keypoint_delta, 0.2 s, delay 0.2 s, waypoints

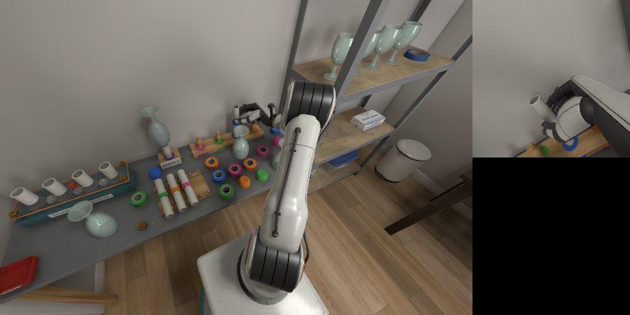R 8 605 794, -91 40 9, 9 -2 100, 33, tips 21 41 177, 34 95 178, 9 95 178, -14 62 79, -31 59 72. Base. Camera 763, 0 76 65, 100 0 0

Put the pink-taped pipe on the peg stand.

R500470500499500487502500515t500492500i500505500m500506500r500498506l501498505 B500500500
